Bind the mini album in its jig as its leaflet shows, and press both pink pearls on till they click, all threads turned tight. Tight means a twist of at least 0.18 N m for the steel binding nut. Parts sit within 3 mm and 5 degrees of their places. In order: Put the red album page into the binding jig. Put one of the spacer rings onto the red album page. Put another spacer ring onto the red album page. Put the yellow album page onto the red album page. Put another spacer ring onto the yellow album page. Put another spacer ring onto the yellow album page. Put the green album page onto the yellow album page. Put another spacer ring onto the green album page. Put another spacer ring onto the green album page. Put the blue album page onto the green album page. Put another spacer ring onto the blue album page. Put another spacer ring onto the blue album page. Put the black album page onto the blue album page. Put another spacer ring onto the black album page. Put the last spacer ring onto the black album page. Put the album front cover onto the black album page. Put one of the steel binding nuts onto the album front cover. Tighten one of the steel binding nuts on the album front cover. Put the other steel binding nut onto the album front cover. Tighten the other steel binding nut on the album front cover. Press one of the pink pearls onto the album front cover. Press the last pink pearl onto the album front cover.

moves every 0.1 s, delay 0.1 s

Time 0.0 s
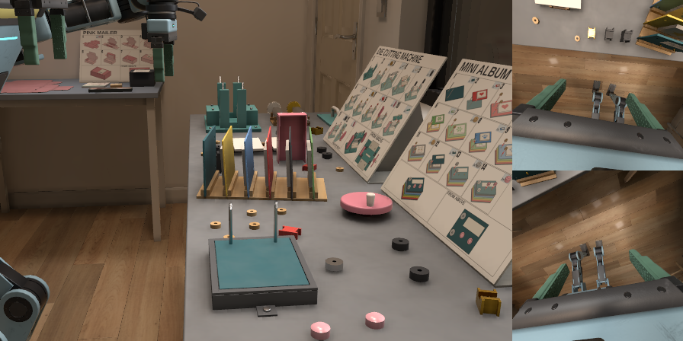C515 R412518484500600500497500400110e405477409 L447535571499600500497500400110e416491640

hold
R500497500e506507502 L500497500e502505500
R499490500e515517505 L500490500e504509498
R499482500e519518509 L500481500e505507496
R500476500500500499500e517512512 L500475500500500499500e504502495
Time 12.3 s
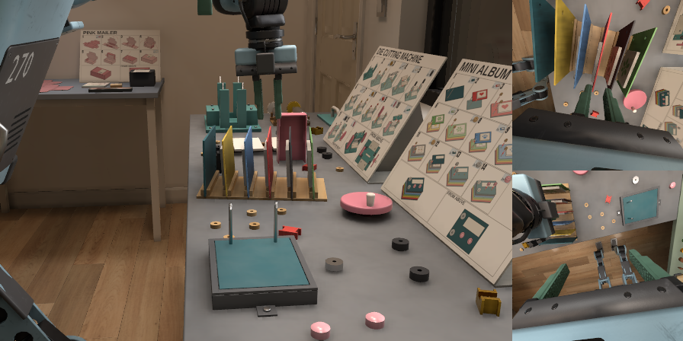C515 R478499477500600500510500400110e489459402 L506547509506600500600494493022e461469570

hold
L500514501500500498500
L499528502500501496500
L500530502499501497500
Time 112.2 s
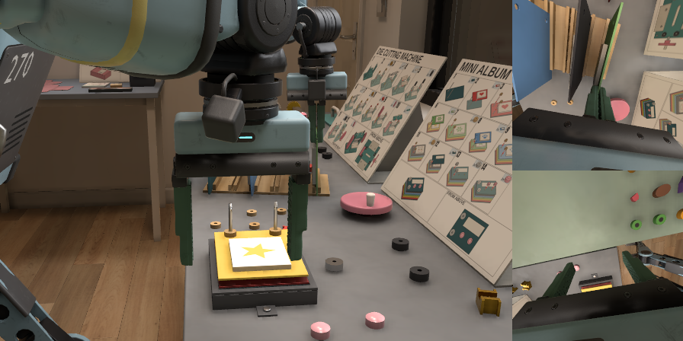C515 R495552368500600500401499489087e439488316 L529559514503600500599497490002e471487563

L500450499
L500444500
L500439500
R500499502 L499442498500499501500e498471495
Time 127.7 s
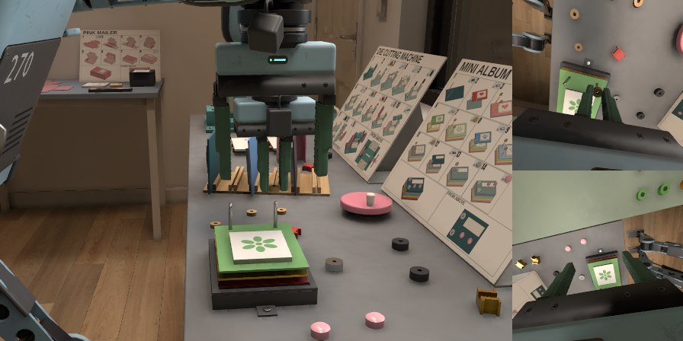C515 R503538387500600500401500489087e456481325 L505561443500600500599500514017e483481512

hold
hold
L501504495
L502508490
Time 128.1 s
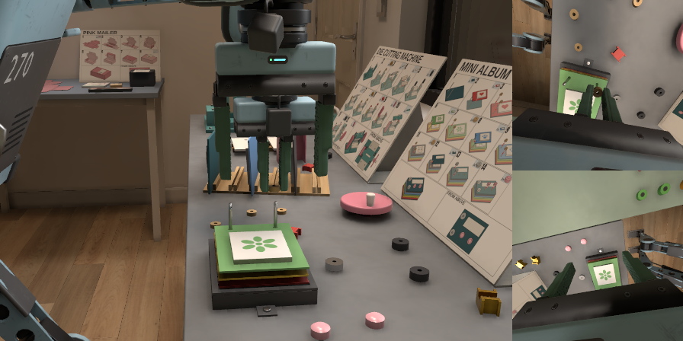C515 R503538387500600500401500489087e456481325 L505561443500600500599500513017e483481512

L501508492
L501506497
L500505500
L500506501
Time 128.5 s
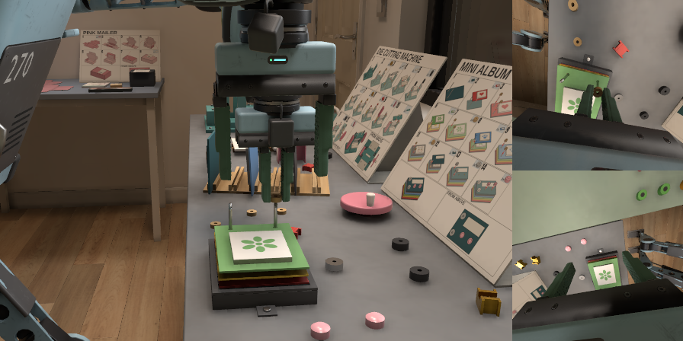C515 R503538387500600500401500489087e456481325 L506564440500600500599500513017e483483509

L500513500
L500520500
L500521500
L500517500
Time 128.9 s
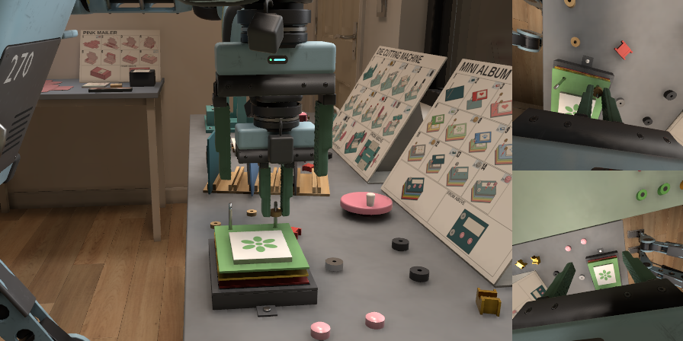C515 R503538387500600500401500489087e456481325 L506571440499600500599501513017e483487508

L500510500
hold
hold
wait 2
L500500500500500500517
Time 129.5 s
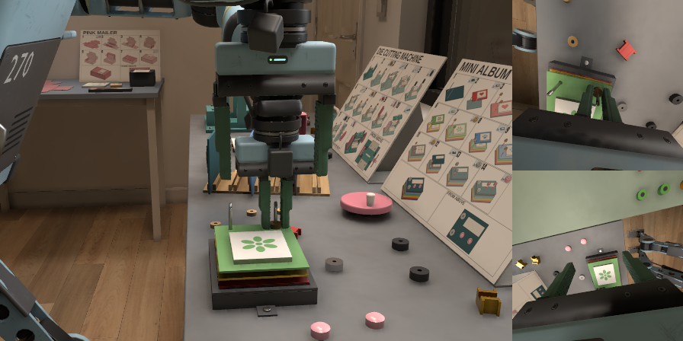C515 R503538387500600500401500489087e456481325 L506574440500600500599500513017e482490507

hold
hold
hold
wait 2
L500492500
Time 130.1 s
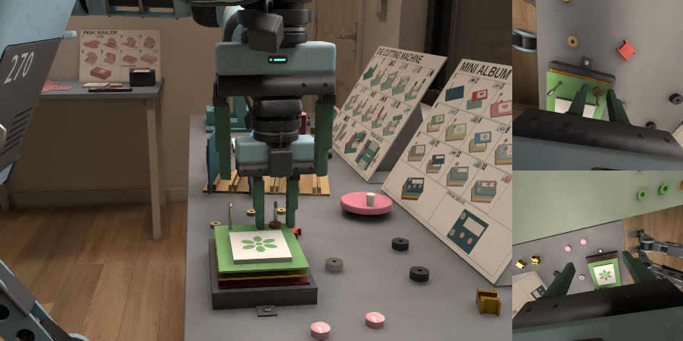C515 R503538387500600500401500489087e456481325 L506574440500600500599500513034e482490507

L500477500
L501466509500503500500
L502463523500510500500
L504474539500518500500
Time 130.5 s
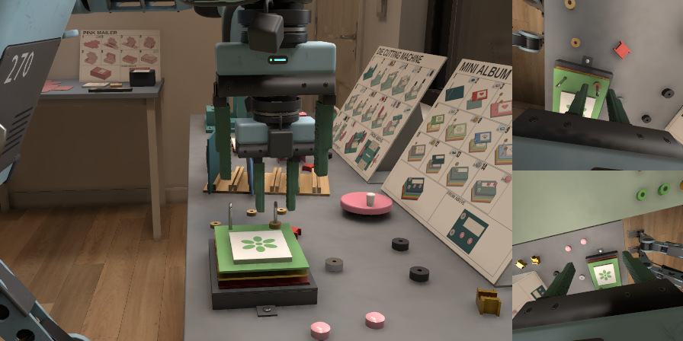C515 R503538387500600500401500489087e456481325 L506565442500600500599500511034e483485510

L504494551500523500500e498489547
L505508557500526500500
L505510559501527500500
L505513557501526500500
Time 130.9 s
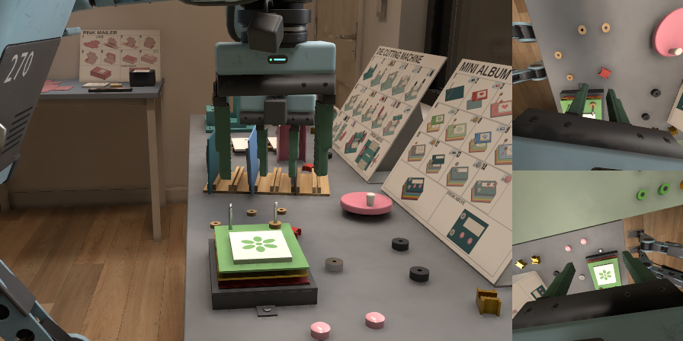C515 R503538387500600500401500489087e456481325 L508560462501600499598499479034e482479530

L505518553500525501500
L503522541500519501500
L502525522501510500500
L500520507501504500500
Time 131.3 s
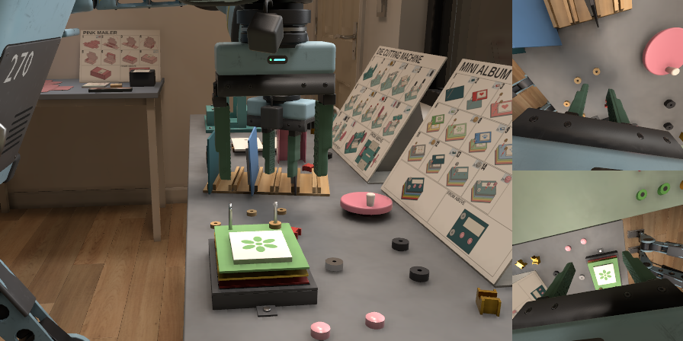C515 R503538387500600500401500489087e456481325 L510568484500600499584500446034e478483548

L500510501
hold
hold
hold
L500500500
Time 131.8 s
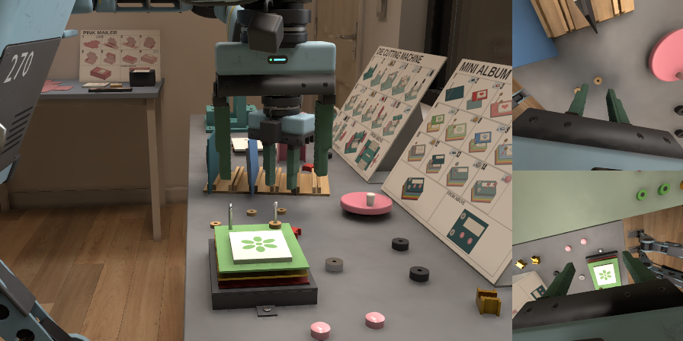C515 R503538387500600500401500489087e456481325 L510573486500600500582500443034e478486548

hold
hold
L501514501e501505498
L502528501e502513495
L501531501e502517494
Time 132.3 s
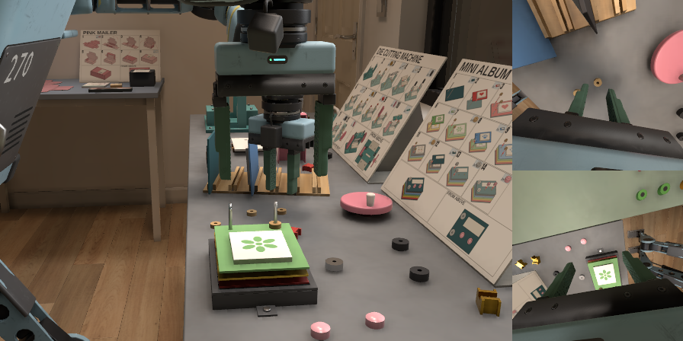C515 R503538387500600500401500489087e456481325 L510577486500600500582500443034e478487548

L501523500
L500513500
hold
L500500500
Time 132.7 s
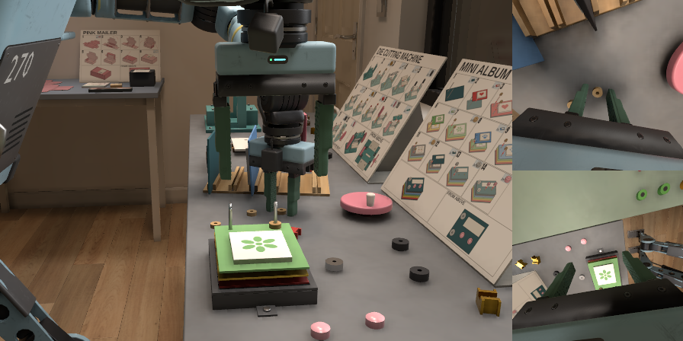C515 R503538387500600500401500489087e456481325 L511586486500600500582500443034e479493546

hold
hold
L500500500500500500466
hold
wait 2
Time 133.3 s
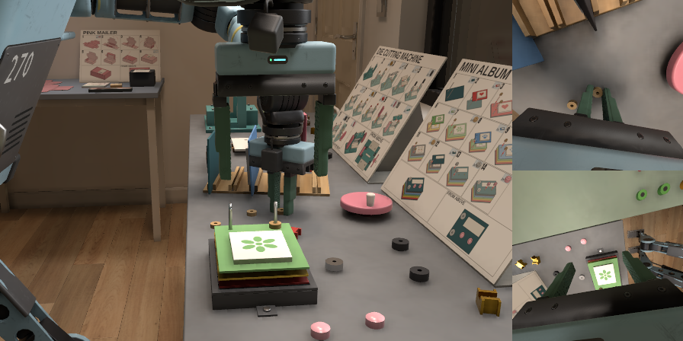C515 R503538387500600500401500489087e456481325 L511586486500600500582500443017e479493546

hold
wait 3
L500485500
L499468499500501500500
R500500499 L498454494500504500500
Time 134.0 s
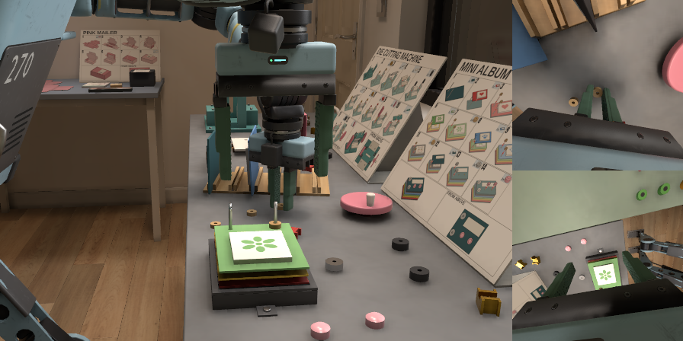C515 R503538387500600500401500489087e456481325 L511581486500600500582500443017e479492546

R501500497 L495451487500508500500
R501500494 L490464472500516500500
R501500492 L485482459501523501500e508489472
R501501491 L483492453501527500500e510495464
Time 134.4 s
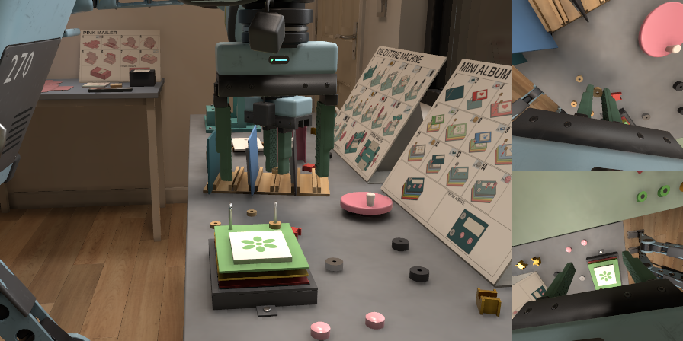C515 R503538386500600500401500489087e456481325 L507564478500600499570500429017e479482546

R501501491 L483495453500528500500e508498465
R501500491 L483497453500528500500
R501499492 L483497453500527500500
R501500492 L482498454500527500500
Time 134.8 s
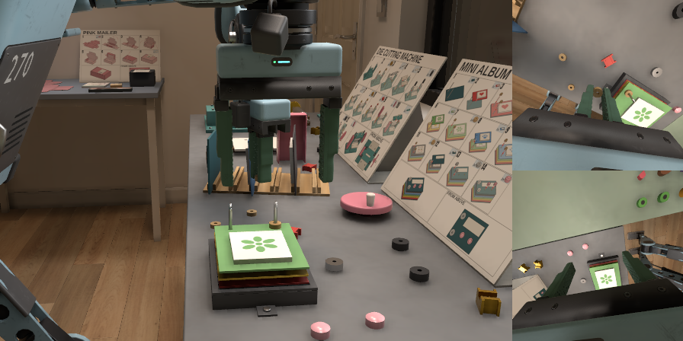C515 R503538382500600500401500489087e453482323 L500562457500600500535500406017e482480530

R501500492 L484497456499526500500
R500500493 L488497465499521500500
R500500495 L491498475500515500500
L495499488500507500500
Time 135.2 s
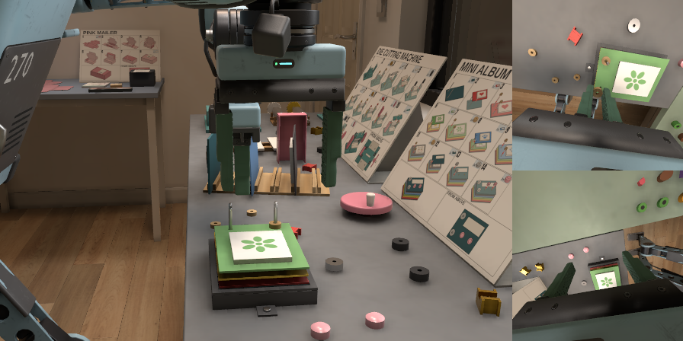C515 R504538378500600500401500489087e451482322 L493561440500600500501500400017e483482514

L498500496
hold
L500500500500500500500
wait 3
L495504501
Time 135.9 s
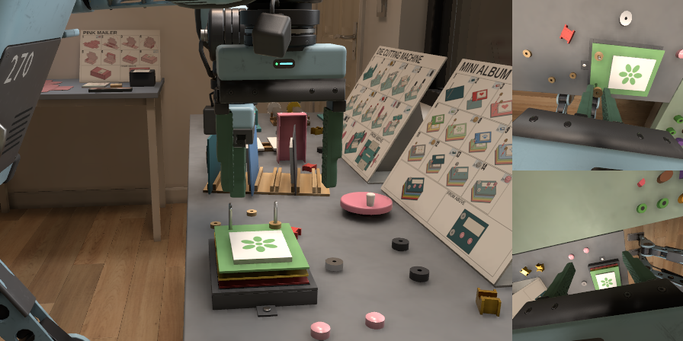C515 R504538378500600500401500489087e451482322 L492561438500600500497500400017e483483511

L490508501
L493508501
L498506500
L500506500
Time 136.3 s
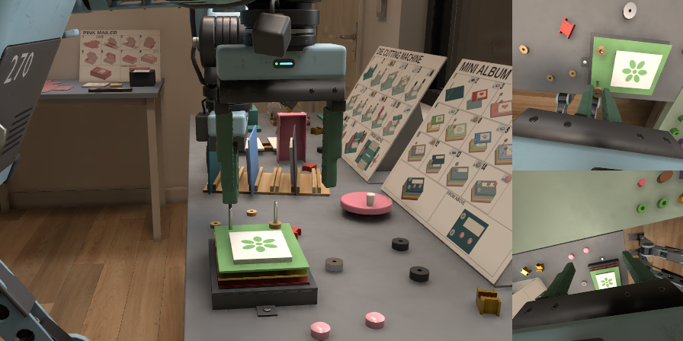C515 R504538378500600500401500489087e451482322 L490563439500600500497500400017e483484511

L500507500
L500513500
L500519500
L500521500
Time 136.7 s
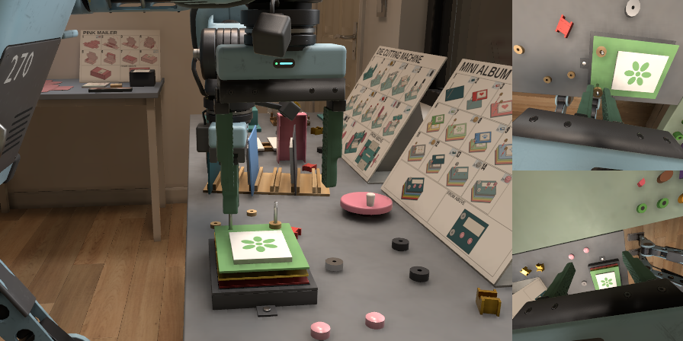C515 R504538378500600500401500489087e451482322 L490568439500600500497500400017e483486511

L500517500
L500510500
L500503500
hold
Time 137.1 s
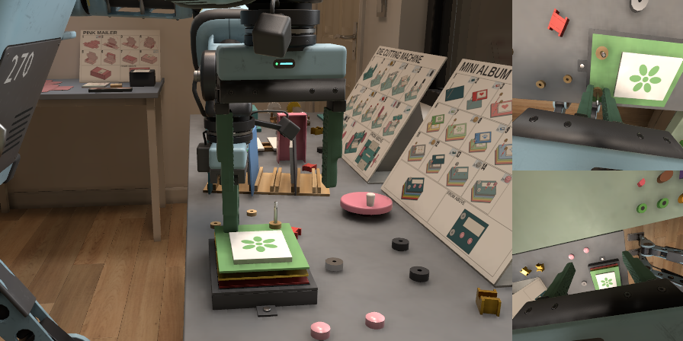C515 R504538378500600500401500489087e451482322 L490574439500600500497500400017e483491510

hold
hold
L500500500500500500517
hold
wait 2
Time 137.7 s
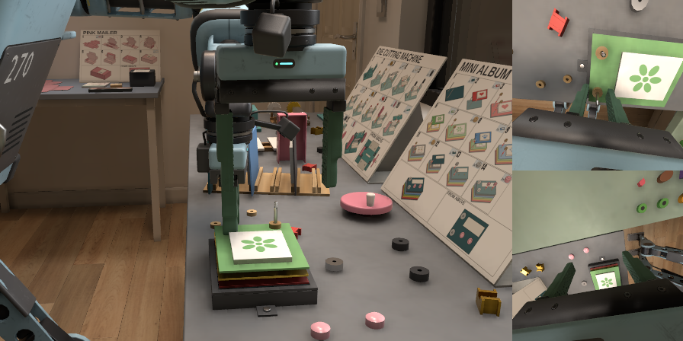C515 R504538378500600500401500489087e451482322 L490574439500600500497500400034e483491510

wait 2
L500492500e500491500
L499477500
L500463507500497500500
L501458519500490500500
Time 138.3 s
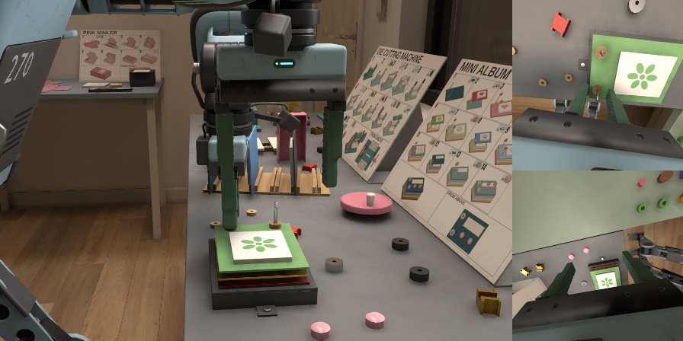C515 R504538378500600500401500489087e451482322 L490569439500600500497500400034e483487510

L503464532499482500500
L503479542499476500500
L503490547499473500500
L504494548499472499500e491486546
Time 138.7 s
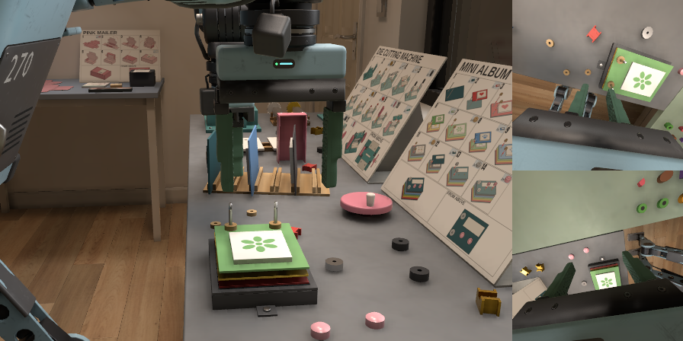C515 R504538378500600500401500489087e451482322 L491555451501600499522499402034e482477525

L505494549500472499500
L504493549500472500500
L504494549499472500500
L504494549499472500500
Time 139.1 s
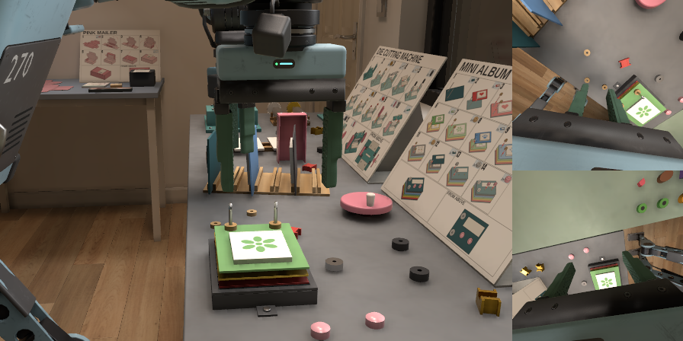C515 R504538378500600500401500489087e451482322 L492552473503600498560497420034e478472545

L504493549500472500500e478494542
L503493549500472499500e476494539
L503494548499473499500e473496537
L504494548499473500500e472496535
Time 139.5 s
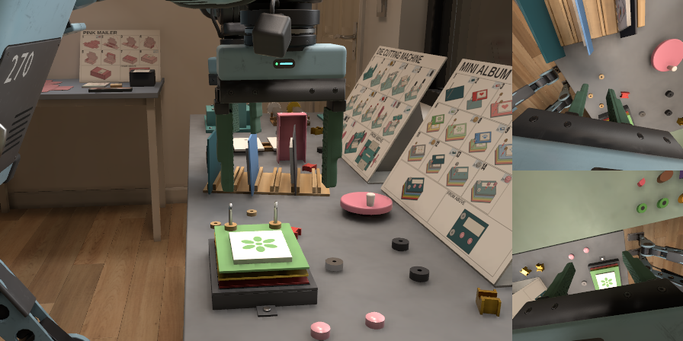C515 R504538378500600500401500489087e451482322 L494549494504600499588495453034e468470564

L504495542500476500500
L502495532500482499500
L501498519500489500500
L501499508
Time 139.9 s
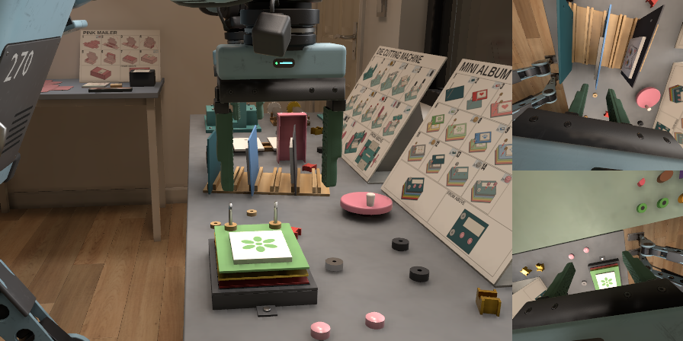C515 R504538378500600500401500489087e451482322 L496547512506600499599494486034e457469577

hold
hold
hold
hold
L502514499501500501488
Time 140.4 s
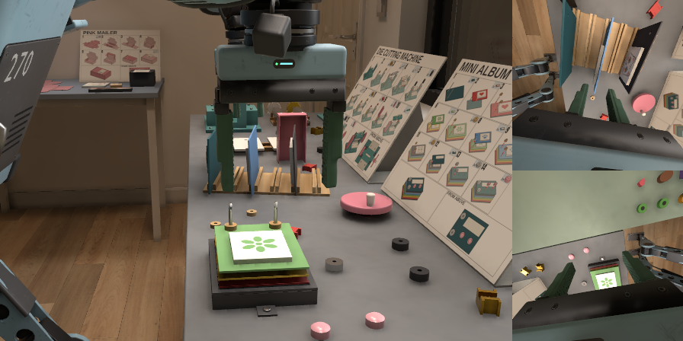C515 R504538378500600500401500489087e451482322 L496547514505600499599495490034e456470578

L504527498501500502500
L504530498
L502524499
L500513500
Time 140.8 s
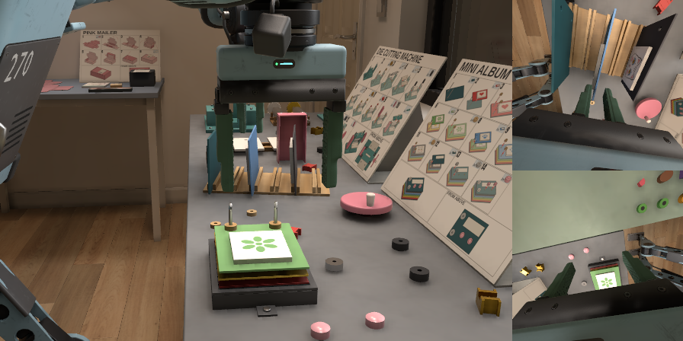C515 R504538378500600500401500489087e451482322 L497556513503600500599497490022e460474576

L500504500
L500500500
hold
L500500500500500500478
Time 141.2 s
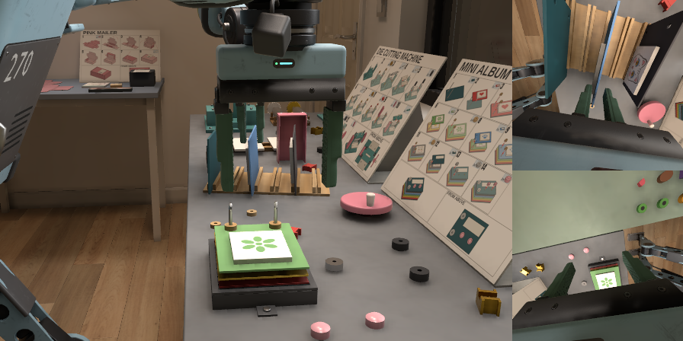C515 R504538378500600500401500489087e451482322 L497559513503600500599497490022e460476576

hold
hold
hold
hold
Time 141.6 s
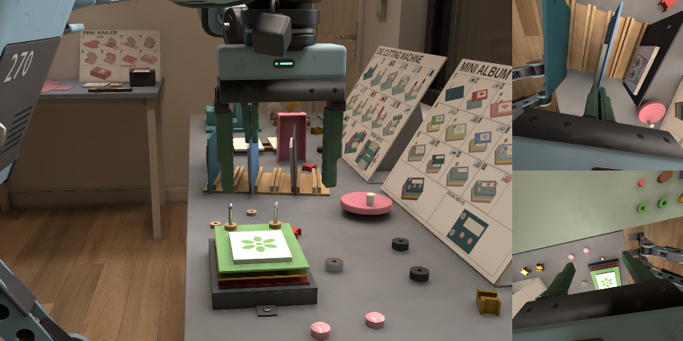C515 R504538378500600500401500489087e451482322 L497559513503600500599497490002e460476576

hold
R500500500500500500503 L500485500e497489501
L500468500
L500454500
L500447500
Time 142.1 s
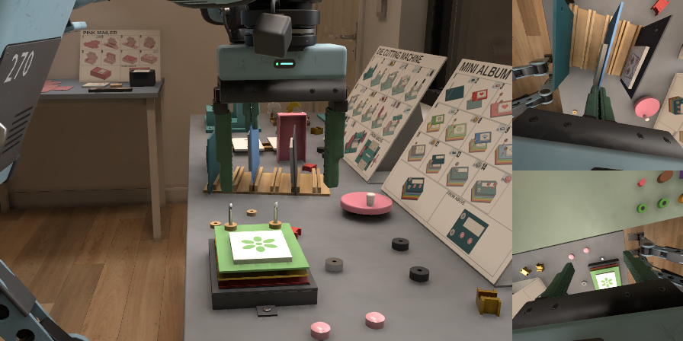C515 R504538378500600500401500489090e451482322 L497550513504600500599496490002e459472576

R500499501 L500444499500499501500e490476501
R500497504500499500500 L501446496499498503500e493476497
R498490514500495500500 L502459485495495510500e505484488
R495483525500490500500 L503475474492491517500e516494481
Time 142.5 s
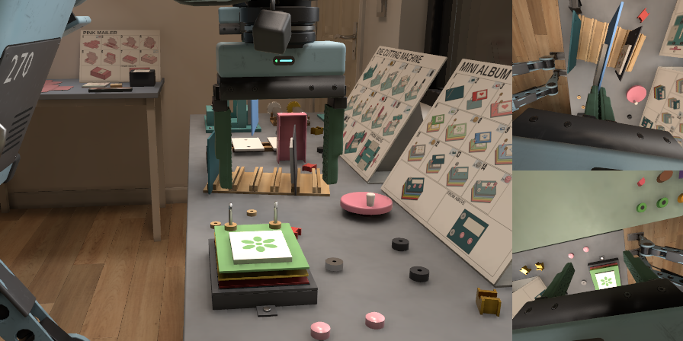C515 R503537380500600500401500488090e451482322 L497526512500600498600500492002e455462577

R495479531500488500500 L504488467490489520500e524503475
R494479533500487501500 L505494465489488521500e523509477
R494477533500487500500 L505495465489488521500
R493478533500487500500 L504496466489488521500
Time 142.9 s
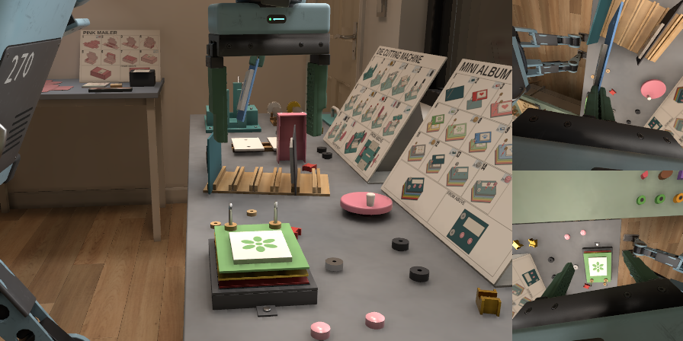C515 R501528393500600500405500469090e458478327 L499521498471594481595530507002e463462567

R494477533501488500500 L505495465489488521500
R494478532500488501500e518484521 L505495466489487521500
R494478532500487501500e517483522 L506494465489487521500
R494478533500487500500e516483523 L506494465489488521500
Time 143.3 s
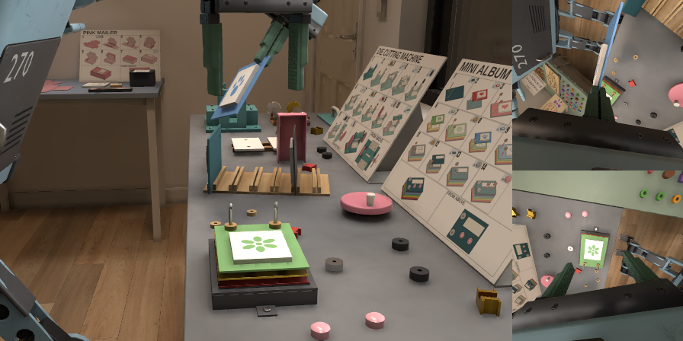C515 R498518407500600500412500452090e467472335 L501518482449576460578561516002e472470557

R494479533500487500500 L506494465489488522500
R494477533501487500500 L508492466489488521500
R493478533500488500500 L508493466489488521500
R494478533500488500500 L508492466489487521500
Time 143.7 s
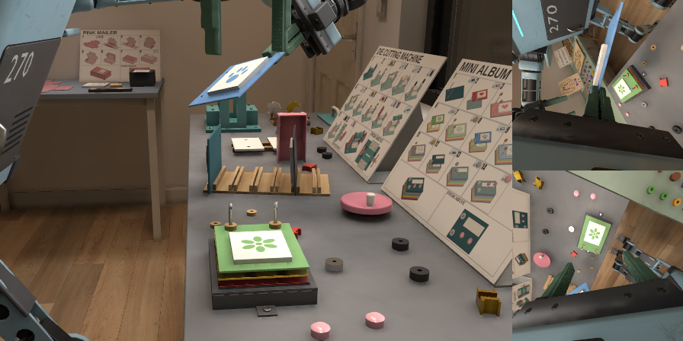C515 R496509422500600500424500435090e474465346 L504515467437549440551585516002e478480548

R494478533500487500500 L509492466489487521500e506522485
R494479532500487500500 L510492466489488521500
R494480532501488500500e507485528 L510492466489488521500
R494485529501489500500 L510493470490488520500
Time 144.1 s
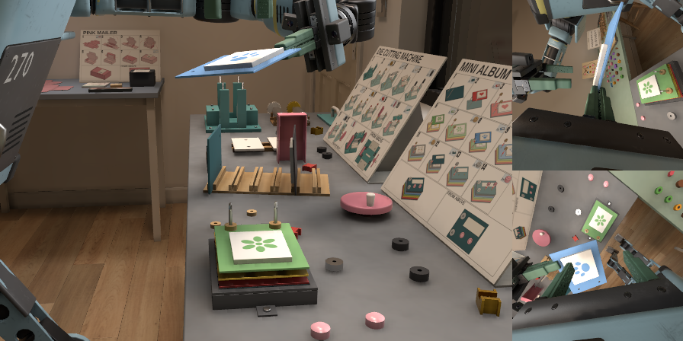C515 R493499436500600500438500422090e479459360 L508512452439518423518598508002e480490541

R496500520500492500500 L507495480493492514500
R498514510500496500500 L504498490496496507500
R499513503500498500500 L502499496
R500505501
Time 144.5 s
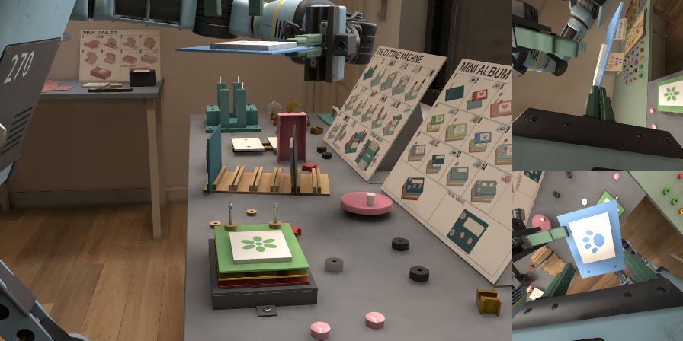C515 R491500443500600500446500416090e482457368 L511510445446500416500600500002e481498537

hold
L500500500500499500500
hold
L500500500500500500500
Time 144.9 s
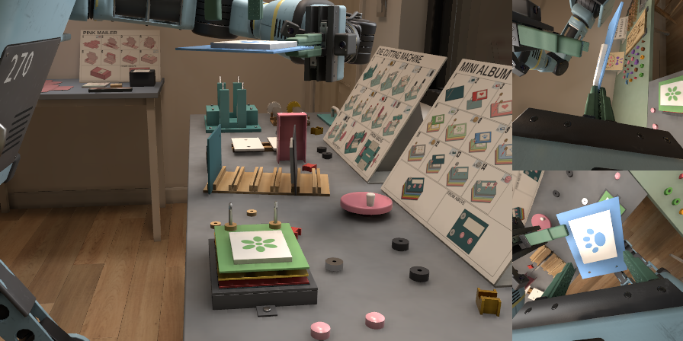C515 R491500444500600500446500416090e482458368 L511510444447500415500600500002e481498538

hold
hold
R498510499500499500500
R498520499
R499521499500499500500
